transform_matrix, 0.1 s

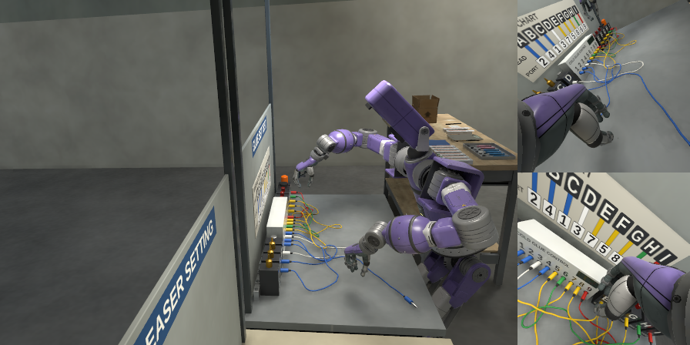R 462 -349 225, 0 0 -100, 98 -18 0, 27, tips 15 26 124, 23 68 126, 6 67 126, -10 40 66. L 357 203 90, -5 -3 -100, -49 87 0, 26, tips 14 -26 124, 24 -68 126, 6 -67 125, -10 -40 66. Base. Camera 745 1429 899, -4 -95 -32, -100 6 -5
right matrix: 0.175 0.985 0.001 0.462 0.985 -0.175 -0.001 -0.349 -0.001 0.001 -1.000 0.225; gripper: 0.027; thumb: 0.015 0.026 0.124; index: 0.023 0.068 0.126; middle: 0.006 0.067 0.126; ring: -0.010 0.040 0.066
left matrix: -0.868 -0.495 -0.047 0.357 -0.494 0.869 -0.027 0.203 0.054 -0.001 -0.999 0.090; gripper: 0.026; thumb: 0.014 -0.026 0.124; index: 0.024 -0.068 0.126; middle: 0.006 -0.067 0.125; ring: -0.010 -0.040 0.066
base: 0.000 0.000 0.000

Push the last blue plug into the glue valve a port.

right matrix: 0.175 0.985 0.001 0.462 0.985 -0.175 -0.001 -0.349 -0.001 0.001 -1.000 0.224; middle: 0.006 0.068 0.126; ring: -0.010 0.041 0.065
left matrix: -0.982 -0.178 -0.056 0.328 -0.178 0.984 -0.005 0.215 0.056 0.005 -0.998 0.090; gripper: 0.027; thumb: 0.015 -0.027 0.124; index: 0.025 -0.067 0.125
